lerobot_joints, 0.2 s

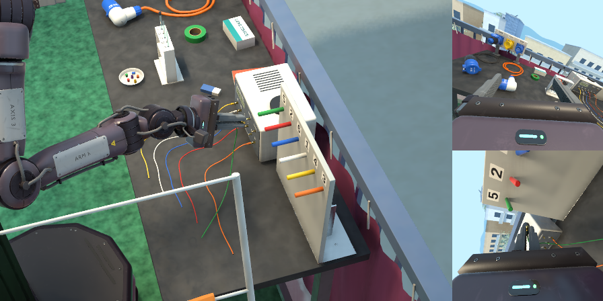R joints -29 31 -7 109 20 -18 96, 487 -353 1034, 91 -18 -38, -42 -33 -85, 5. L joints -43 40 -1 88 15 42 -124, 377 397 997, 96 -26 -7, -23 -93 29, 110. Torso joints 945. Base. Camera -139 -1261 2186, 36 55 -75, 83 -56 -2
{"right_j1.pos": -29.4, "right_j2.pos": 31.4, "right_j3.pos": -6.6, "right_j4.pos": 109.3, "right_j5.pos": 19.9, "right_j6.pos": -18.3, "right_j7.pos": 96.2, "right_grip.pos": 4, "left_j1.pos": -43.1, "left_j2.pos": 40.1, "left_j3.pos": -0.9, "left_j4.pos": 87.7, "left_j5.pos": 15.4, "left_j6.pos": 41.6, "left_j7.pos": -123.8, "left_grip.pos": 100, "t1.pos": 945.3, "forward.pos": 0.0, "left.pos": 0.0, "turn_left.pos": 0.0}

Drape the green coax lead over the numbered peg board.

{"right_j1.pos": -31.1, "right_j2.pos": 26.0, "right_j3.pos": -5.2, "right_j4.pos": 109.6, "right_j5.pos": 27.5, "right_j6.pos": -9.4, "right_j7.pos": 100.8, "right_grip.pos": 0, "left_j1.pos": -43.1, "left_j2.pos": 40.1, "left_j3.pos": -0.9, "left_j4.pos": 87.6, "left_j5.pos": 15.4, "left_j6.pos": 41.6, "left_j7.pos": -123.8, "left_grip.pos": 100, "t1.pos": 945.3, "forward.pos": 0.1, "left.pos": 0.1, "turn_left.pos": 0.0}
